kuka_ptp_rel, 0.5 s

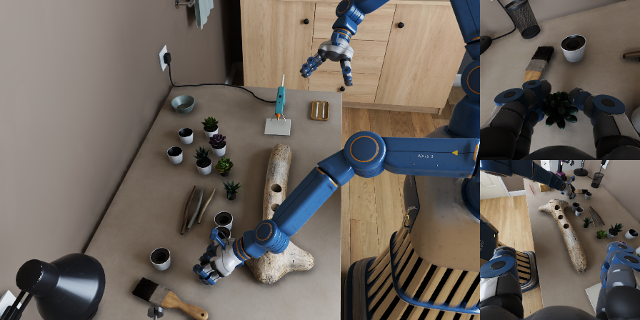R joints 35 22 8 105 38 61 -34, 457 -248 334, 25 77 -59, 95 -32 -1, 115, tips 0 -72 116, 15 70 117, -15 70 117. L joints -13 103 -78 62 159 29 -19, 741 309 62, 82 16 -55, 7 -98 -18, 23, tips 0 23 115, 15 -20 116, -17 -25 119. Torso joints 220. Camera 495 864 1027, 16 -70 -69, -98 -18 -5

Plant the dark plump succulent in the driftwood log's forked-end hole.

L: PTP_REL {A1 -2.07, A2 -2.44, A3 0.38, A4 4.04, A5 -2.38, A6 2.56, A7 0.14}
L: GRIP(7.6)
L: SET_middle({middle_x 0.5, middle_y 1.1, middle_z -0.7})
